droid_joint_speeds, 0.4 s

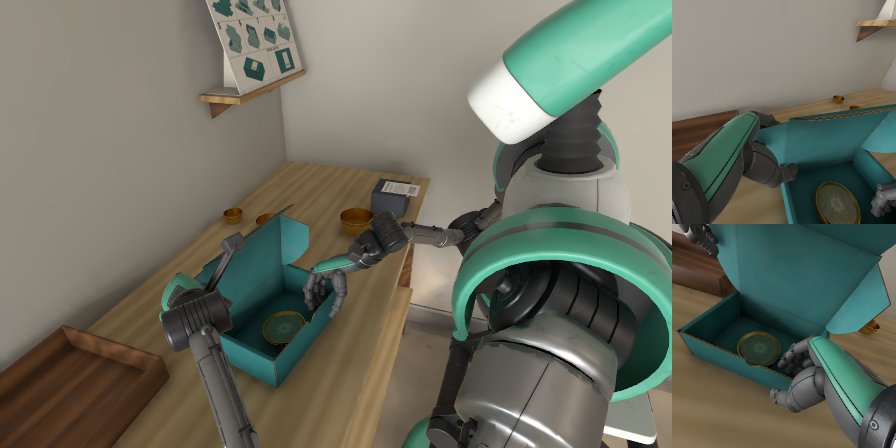R joints 29 23 -52 128 5 -87 72, 415 27 57, 4 34 -94, 100 -8 1, 32, tips 15 23 125, 21 70 125, 4 70 126, -12 70 122, -27 73 109. L joints 36 69 -29 116 77 -40 44, 538 190 175, 10 -64 -76, -99 1 -13, 52, tips 15 -24 124, 21 -92 125, 4 -91 125, -17 -96 120, -21 -80 111. Torso joints 217. Base. Camera 129 546 628, 37 -77 -52, -90 -43 -1

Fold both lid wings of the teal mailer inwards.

[0.00, 0.00, 0.00, 0.00, -0.01, 0.00, 0.00, 0.67, 0.000, 0.000, 0.000, 0.000, 0.000, 0.000, 0.000, 0.000, 0.000, 0.000, 0.000, 0.000, -0.003, -0.002, 0.000, 0.00, 0.00, 0.00, 0.00, 0.00, 0.00, 0.00, 0.47, 0.000, 0.000, 0.000, 0.003, 0.008, 0.002, 0.000, 0.000, 0.000, 0.000, 0.000, 0.000, 0.000, 0.000, 0.000, 0.000, 0.000, 0.000, 0.000]
